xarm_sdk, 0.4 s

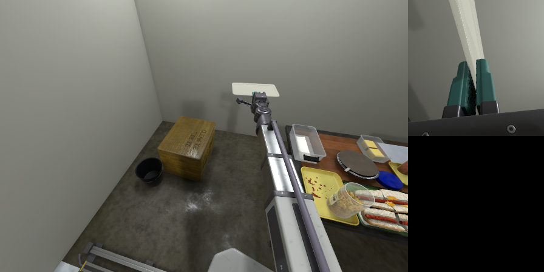R 816 314 301, 92 40 0, 0 -1 100, 6. Base. Head 28 44. Camera 28 209 716, 63 34 -69, 47 -88 0
arm.set_servo_cartesian([816.3, 314.0, 300.7, 90.1, -0.4, 113.3])
arm.set_gripper_position(53)
base.move(0.0, 0.0, 0.0)
head.move(28.1, 44.0)

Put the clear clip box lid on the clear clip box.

arm.set_servo_cartesian([875.6, 228.7, 300.5, 90.2, -0.4, 80.9])
arm.set_gripper_position(0)
base.move(0.1, -0.2, 0.0)
